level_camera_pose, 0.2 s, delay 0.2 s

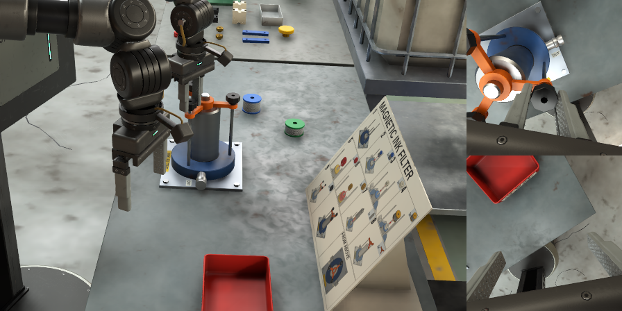R -118 664 962, 0 100 0, -39 0 -92, 110. L -60 742 1411, 0 100 0, -62 0 -78, 33. Base. Camera 947, 3 53 85, 100 -5 0
R471666491500600500461500408110 L485685603500600500438500422033 B500500500

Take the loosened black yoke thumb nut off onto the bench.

L487677598500600500416500447000
